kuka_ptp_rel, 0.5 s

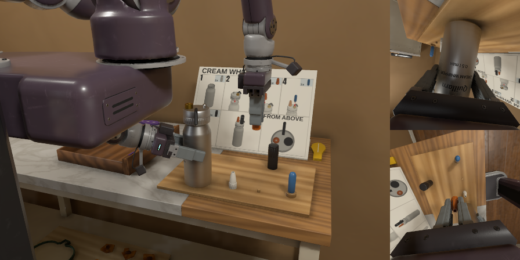R joints 16 33 32 93 -1 20 -104, 425 -298 198, 1 -1 -100, -100 3 -1, 17. L joints -35 83 17 95 -24 -84 -6, 390 -147 108, 47 -81 -33, 86 50 0, 76. Torso joints 872. Base. Camera -362 -435 447, 88 34 -33, 35 -94 -2

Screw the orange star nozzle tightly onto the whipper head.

R: PTP_REL {A1 -10.21, A2 -12.41, A3 -0.74, A4 9.41, A5 -0.80, A6 3.77, A7 -35.45}
R: GRIP(0.0)
L: GRIP(65.6)
